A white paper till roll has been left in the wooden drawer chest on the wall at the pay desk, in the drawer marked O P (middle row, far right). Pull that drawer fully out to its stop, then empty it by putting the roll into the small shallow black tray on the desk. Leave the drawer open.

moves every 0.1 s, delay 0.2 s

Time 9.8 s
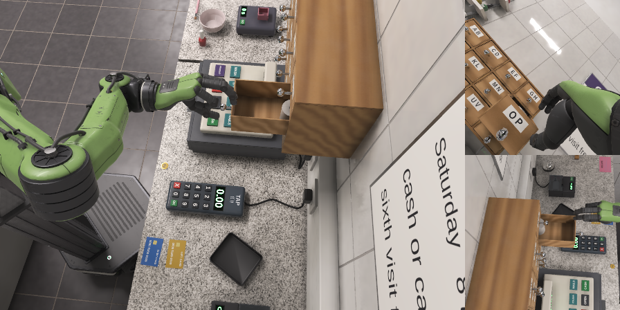C565 R493663355579558479561422517050t515515625i523579625m506580625r490540566e435628290

R502497499496499503500
R502497500495499503500
R502497501495500502500
R503497501495501502500
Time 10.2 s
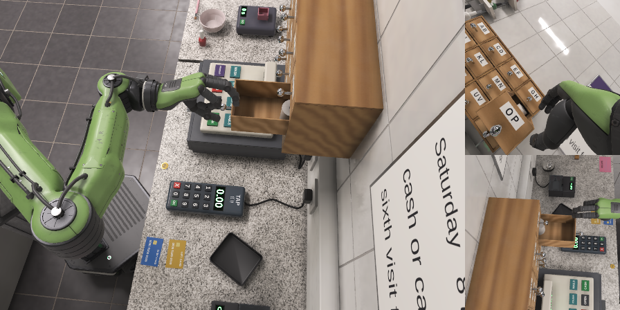C565 R494662354577560478564426522050t515515625i523579625m506580625r490540566e433645285

R503497503495501503500
R503497504495501504500
R503497506494501505500
R504496506494501507500
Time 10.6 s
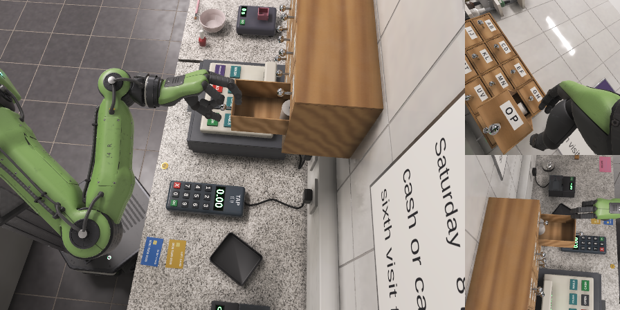C565 R495661355573562473568432527050t515515625i523579625m506580625r490540566e434674293

R506495507493501508500
R507494507493501510500
R509494507492500512500
R510494508492499513500
